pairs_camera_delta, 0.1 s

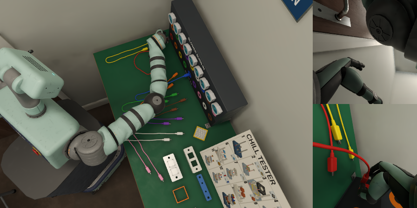R 57 -353 1194, 58 2 81, -36 -89 28, 2, tips 14 28 90, 16 47 91, 5 38 53. L -519 -187 982, 69 -28 -67, 62 70 35, 81, tips 13 10 103, 18 -89 104, 3 -90 105. Base. Camera 1875, 0 -31 -95

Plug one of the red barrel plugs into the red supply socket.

R: position x=-8 y=+2 z=-1 rotation rx=-0.1 ry=-0.1 rz=+0.0 grip=-2 thumb thumb_x=+2 thumb_y=+21 thumb_z=-14 index index_x=+4 index_y=-19 index_z=-14 middle middle_x=+0 middle_y=+0 middle_z=+0 | L: position x=+0 y=+0 z=+0 rotation rx=+0.0 ry=-0.1 rz=+0.0 thumb thumb_x=+0 thumb_y=+0 thumb_z=+0 index index_x=+0 index_y=+0 index_z=+0 middle middle_x=+0 middle_y=+0 middle_z=+0 | base forward=+0 left=+0 turn_left=+0.0
